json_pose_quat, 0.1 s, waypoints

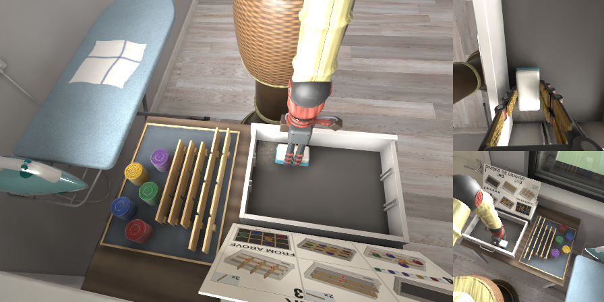R 452 -131 45, 0 0 -100, 92 -38 0, 49. Camera 773 -332 728, -49 1 -87, 22 97 -11
{"arm": {"position": [0.452, -0.131, 0.045], "rotation": [0.000, 0.831, 0.556, -0.001], "gripper": 0.049}}

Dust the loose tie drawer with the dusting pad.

{"arm": {"position": [0.430, -0.180, 0.041], "rotation": [0.000, 0.835, 0.550, 0.002], "gripper": 0.039}}
